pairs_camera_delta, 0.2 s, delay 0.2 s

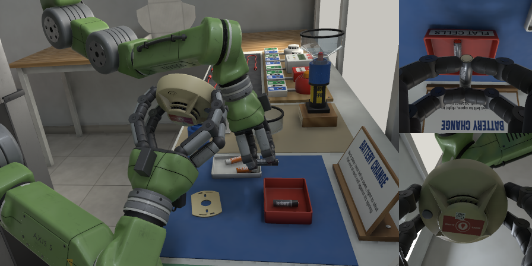R -21 -44 525, 28 -86 43, -91 -9 42, 84, tips 20 -52 146, 18 48 147, -18 48 147, -18 -53 146. L 129 56 703, 39 85 36, 15 -44 89, 8, tips 18 13 131, 18 -12 131, -18 -6 130, -18 5 129. Base. Camera 465, -9 -90 -43

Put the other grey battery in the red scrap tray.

R: position x=+0 y=+0 z=+0 grip=-15 thumb thumb_x=-1 thumb_y=+37 thumb_z=-5 index index_x=+0 index_y=-49 index_z=-14 middle middle_x=+0 middle_y=-50 middle_z=-14 ring ring_x=+0 ring_y=+58 ring_z=-14 | L: position x=+20 y=+17 z=+6 rotation rx=+0.1 ry=+0.5 rz=+0.2 grip=-8 thumb thumb_x=+0 thumb_y=-8 thumb_z=-5 index index_x=+0 index_y=+12 index_z=-7 middle middle_x=+0 middle_y=+9 middle_z=-5 ring ring_x=+0 ring_y=-9 ring_z=-5
